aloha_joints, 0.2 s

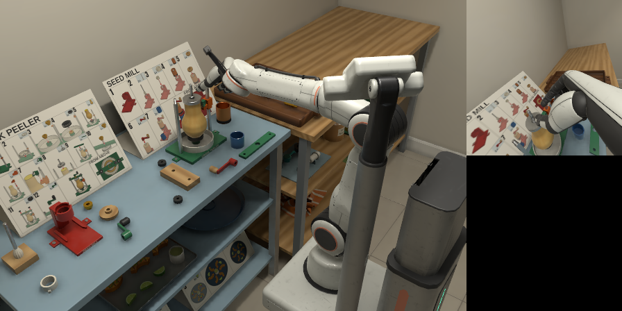R joints 5 -16 114 -62 39 113, 650 -124 269, 78 12 -61, 20 -98 6, 12, tips 21 43 177, 22 90 178, 9 62 105, -14 57 94, -30 56 84. Torso joints 334. Base. Camera -325 853 985, 53 -60 -59, -77 -64 -4
[0.079, -0.278, 1.992, -1.082, 0.677, 1.975, 0.09, 0.021, 0.043, 0.177, 0.022, 0.090, 0.178, 0.009, 0.062, 0.105, -0.014, 0.057, 0.094, -0.030, 0.056, 0.084, 0.334, 0.000, 0.000, 0.000]

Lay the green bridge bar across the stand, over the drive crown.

[0.082, -0.281, 1.991, -1.073, 0.680, 1.961, 0.09, 0.021, 0.043, 0.177, 0.021, 0.090, 0.178, 0.009, 0.062, 0.105, -0.014, 0.057, 0.094, -0.030, 0.056, 0.084, 0.334, 0.000, 0.000, 0.000]
